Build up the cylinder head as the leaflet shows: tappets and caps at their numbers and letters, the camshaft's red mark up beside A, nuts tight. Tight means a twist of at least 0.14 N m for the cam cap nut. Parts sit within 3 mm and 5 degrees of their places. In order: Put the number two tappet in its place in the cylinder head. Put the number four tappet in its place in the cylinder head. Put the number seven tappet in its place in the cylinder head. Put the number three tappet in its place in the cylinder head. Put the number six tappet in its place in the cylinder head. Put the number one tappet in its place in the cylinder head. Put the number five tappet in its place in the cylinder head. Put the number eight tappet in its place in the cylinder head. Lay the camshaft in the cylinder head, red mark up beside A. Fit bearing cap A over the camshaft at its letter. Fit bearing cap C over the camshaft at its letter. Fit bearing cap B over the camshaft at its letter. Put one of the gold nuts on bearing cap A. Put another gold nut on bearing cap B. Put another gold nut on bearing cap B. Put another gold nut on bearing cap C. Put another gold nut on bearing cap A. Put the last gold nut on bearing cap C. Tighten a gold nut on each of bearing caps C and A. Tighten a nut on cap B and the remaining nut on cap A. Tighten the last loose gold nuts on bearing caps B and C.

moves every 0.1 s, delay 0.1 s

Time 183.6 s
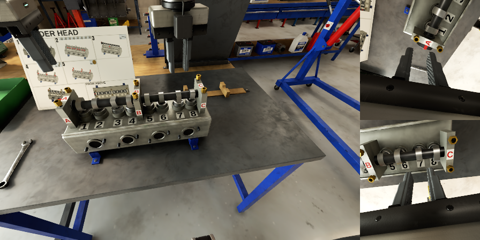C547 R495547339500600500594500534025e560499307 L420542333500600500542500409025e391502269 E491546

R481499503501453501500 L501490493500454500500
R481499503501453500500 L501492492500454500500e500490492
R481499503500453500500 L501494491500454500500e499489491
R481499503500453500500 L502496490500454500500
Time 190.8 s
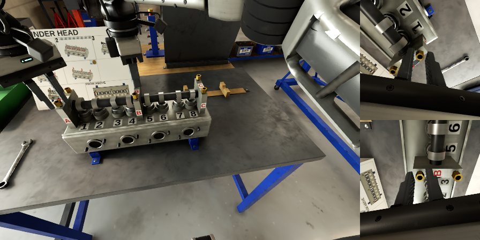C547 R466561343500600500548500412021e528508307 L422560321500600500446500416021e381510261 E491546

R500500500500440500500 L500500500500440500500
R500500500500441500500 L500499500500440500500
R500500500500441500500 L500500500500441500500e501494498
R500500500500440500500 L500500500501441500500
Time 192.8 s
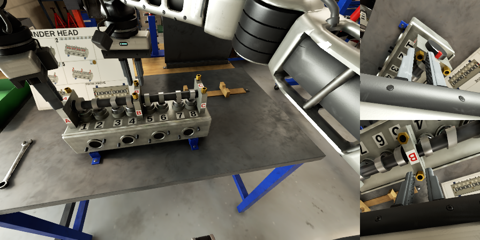C547 R466561343500600500402500480012e529516310 L422560320500600500435500576012e386497259 E491546

R500500500500498500500
R500500500500504500500 L500500500500504500500
R500500500500524500500 L500500500500524500500
R500500500500546500500 L500500500500546500500
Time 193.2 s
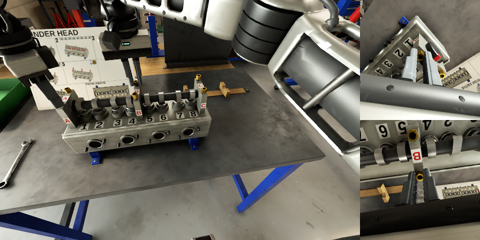C547 R466561343500600500403500477012e529516310 L422560321500600500433500574012e386497259 E491546

R500500500500558500500e501493498 L500500500500557500500
R500500500500560500500 L500500500500559500500
R500500500500559500500 L500500500500560500500e498506501
R500500500500559500500 L500500500500560500500
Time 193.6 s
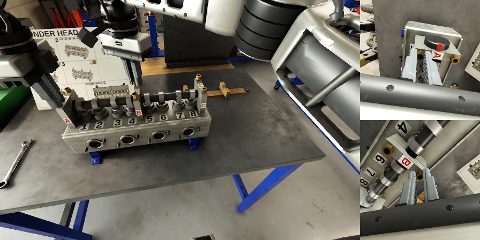C547 R466560343500600500414500551012e529513309 L422560321500600500501500600012e384501259 E491546

R500500500500560500500 L500500500500560500500
R500500500500560500500 L500500500500560500500
R500500500500559500500 L500500500500559500500e498505501
R500500500500559500500 L500500500500559500500
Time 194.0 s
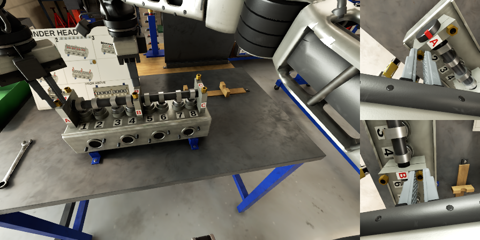C547 R466560343500600500483500599012e529512309 L422560320500600500578500563012e383504260 E491546

R500500500500560500500 L500500500500560500500
R500500500500560500500 L500500500500560500500
R500500500500560500500 L500500500500559500500e499504501
R500500500500560500500 L500500500500559500500
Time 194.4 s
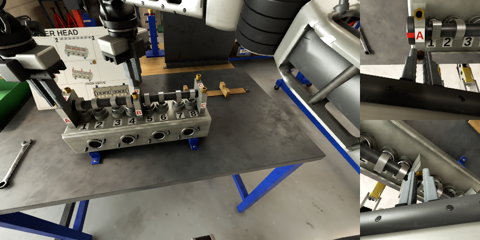C547 R466560343500600500565500576012e528511308 L422560320500600500598500481012e382507260 E491546

R500500500500559500500 L500500500500560500500
R500500500500559500500 L500500500500560500500
R500500500500560500500 L500500500500560500500e499504501
R500500500500560500500 L500500500500559500500
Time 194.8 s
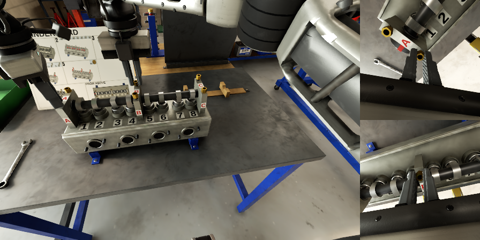C547 R466561343500600500600500500012e528510308 L422560320500600500549500413012e382509261 E491546

R500500500500559500500 L500500500500559500500
R500500500500559500500 L500500500500560500500e499505501
R500500500500560500500 L500500500500560500500
R500500500500560500500 L500500500500560500500
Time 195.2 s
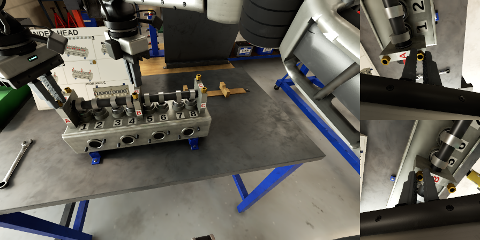C547 R466561343500600500564500423012e528508307 L422561320500600500464500407012e381511261 E491546

R500500500500560500500 L500500500500559500500e499503500
R500500500500555500500 L500500500500555500500
R500500500500535500500 L500500500500536500500
R500500500500514500500
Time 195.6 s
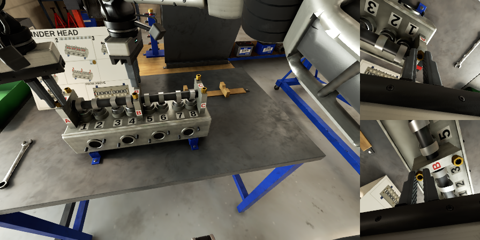C547 R466561343500600500484500401012e528506306 L422561321500600500406500465012e381513262 E491546

hold
hold
R500500500500499500510 L500500500500500500510
R500500500500500500509 L500500500500500500509
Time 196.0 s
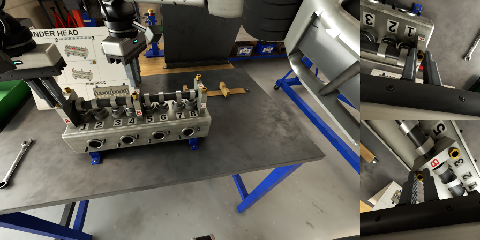C547 R466561343500600500472500404012e528506306 L422561321500600500403500477012e381513262 E491546

R500500500500500500500
hold
R500500500500496500500 L500500500500496500500
R500500500500476500500 L500500500500476500500
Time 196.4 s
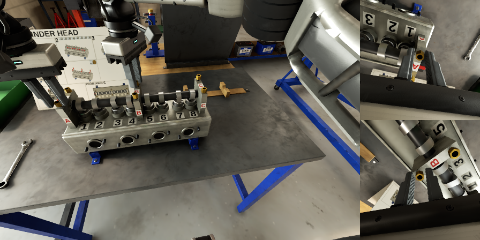C547 R466561343500600500473500404021e528506306 L422561321500600500403500477021e381513262 E491546

R500500500500454500500 L500500500500454500500e501495499
R500500500500443500500 L501500500500443500500
R500500500500440500500 L501500500500441500500
R500501500500440500500 L500500500500440500500e501494498
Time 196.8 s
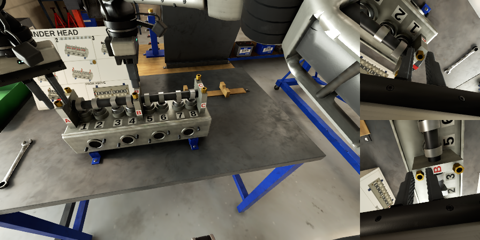C547 R466561343500600500538500407021e528508307 L422561321500600500438500422021e381511262 E491546

R500501500500441500500 L499500500500440500500
R500500500500441500500e499502501 L500500500500440500500
R500500500500440500500 L500500500500440500500
R500500500500440500500 L500500500501441500500
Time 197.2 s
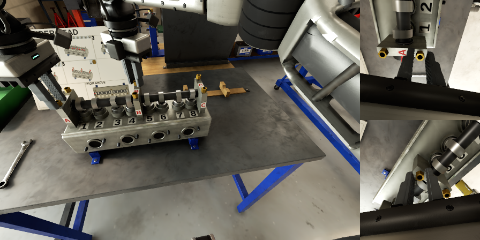C547 R466561343500600500591500459021e528509308 L422560321500600500509500400021e382509261 E491546

R500500500500440500500 L500500500500441500500e501494498
R500500500500440500500 L500500500500440500500
R500500500500441500500 L500500500500440500500
R500500500500441500500 L500500500500441500500
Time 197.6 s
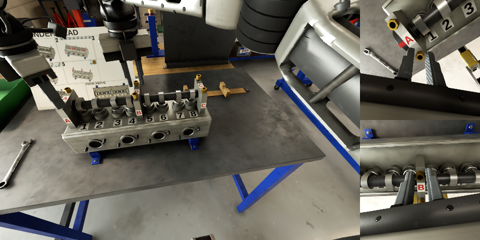C547 R466561343501600500584500554021e528511308 L422561321500600500588500453021e382507261 E491546

R500500500500440500500 L500500500500441500500e502492498
R500500500500440500500 L500500500500440500500
R500500500500441501500 L500499500500440500500
R500500500500441500500 L500500500500440500500
